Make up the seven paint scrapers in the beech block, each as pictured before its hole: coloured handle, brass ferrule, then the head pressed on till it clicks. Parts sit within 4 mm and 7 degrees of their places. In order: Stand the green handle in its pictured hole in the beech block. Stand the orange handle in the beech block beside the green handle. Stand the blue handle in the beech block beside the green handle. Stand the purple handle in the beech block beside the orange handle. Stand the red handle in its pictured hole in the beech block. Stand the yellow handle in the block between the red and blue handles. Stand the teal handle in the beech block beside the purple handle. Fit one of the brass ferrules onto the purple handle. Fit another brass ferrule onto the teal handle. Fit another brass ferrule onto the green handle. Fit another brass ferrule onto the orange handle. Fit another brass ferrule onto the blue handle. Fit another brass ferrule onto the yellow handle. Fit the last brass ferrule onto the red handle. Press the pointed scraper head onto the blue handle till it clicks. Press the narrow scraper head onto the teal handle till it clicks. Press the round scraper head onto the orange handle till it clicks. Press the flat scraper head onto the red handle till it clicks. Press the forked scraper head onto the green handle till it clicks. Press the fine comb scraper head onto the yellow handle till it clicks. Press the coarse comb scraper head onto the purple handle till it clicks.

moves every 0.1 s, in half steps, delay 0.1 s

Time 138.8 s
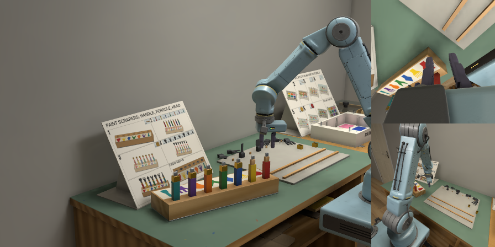C515 R573640691499600506600501500029e629535666

R561522609502534498500
R563522611500536500500e513516555
R563522609500534500500e513518557
R563524611502534498500e509522555
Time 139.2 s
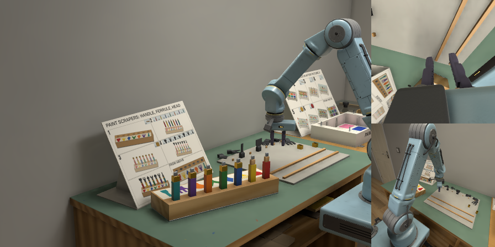C515 R587645715501600506596500473029e632538677

R561522609502534500500e509524555
R561522611502536500500e510528559
R561522611502534500500e510532559
R561524609504534498500e510536559
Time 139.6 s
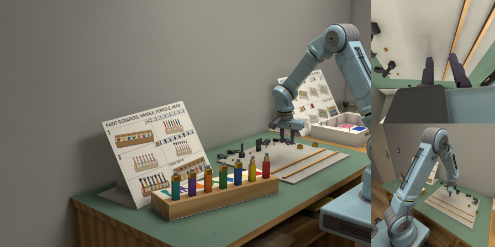C515 R601650739504600506586500449029e634544690

R560522607504532498500
R560522607502530500500
R556524599502522500500
R546526580502512500500
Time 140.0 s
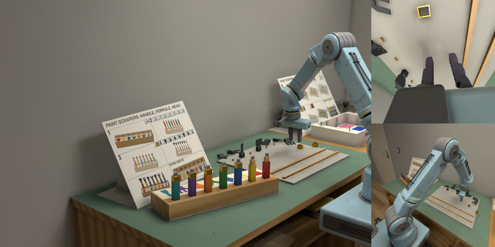C515 R615655762506600506572500431029e637554704

R531526553502506500500
R517526527
R505520508
R500510502
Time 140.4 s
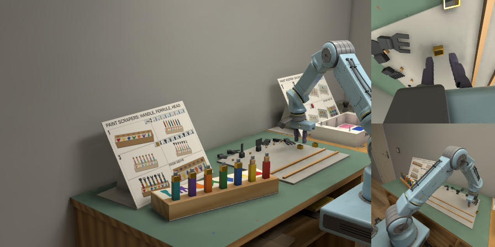C515 R620660772506600507569500428029e638559709

hold
hold
hold
hold
R502512500
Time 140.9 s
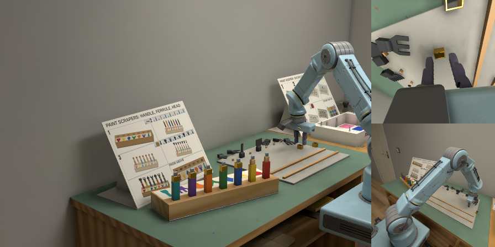C515 R621661772506600507569501428029e638559710

R504524500498500502500
R504526502
R504518502
R500512500
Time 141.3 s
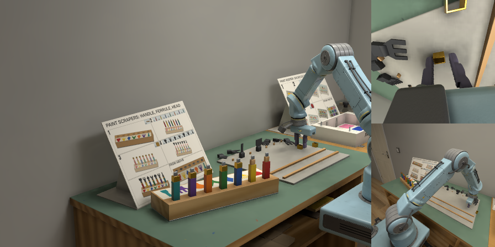C515 R621665773506600506569501428029e638562712

R500506500
hold
hold
hold
R500500500500500500471
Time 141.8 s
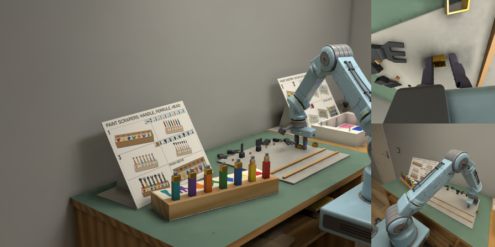C515 R621667773506600506569501428029e638562712

hold
hold
hold
hold
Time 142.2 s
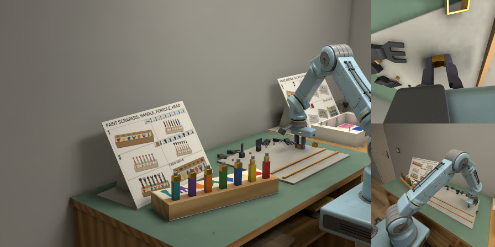C515 R621667773506600506569501428020e638562712

hold
R500490498
R497472492
R485460473
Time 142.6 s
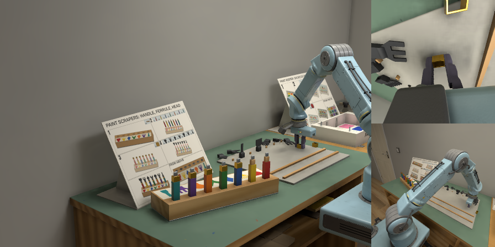C515 R621664772505600506569501428020e639560711

R471460445500496500500
R458466416500486500500
R448468396498474500500
R443470389498466500500e494450436
